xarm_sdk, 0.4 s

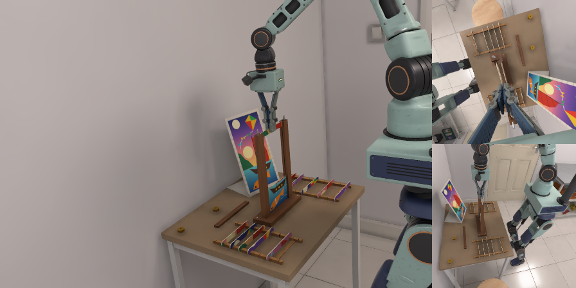R 458 13 313, 0 0 -100, 100 1 0, 1. Base. Camera -227 1105 703, 61 -72 -32, -78 -61 -12
arm.set_servo_cartesian([458.4, 13.0, 313.5, -180.0, -0.1, 90.5])
arm.set_gripper_position(6)
base.move(0.0, 0.0, 0.0)

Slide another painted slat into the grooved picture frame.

arm.set_servo_cartesian([458.3, 12.3, 225.4, -181.7, -0.2, 90.2])
arm.set_gripper_position(0)
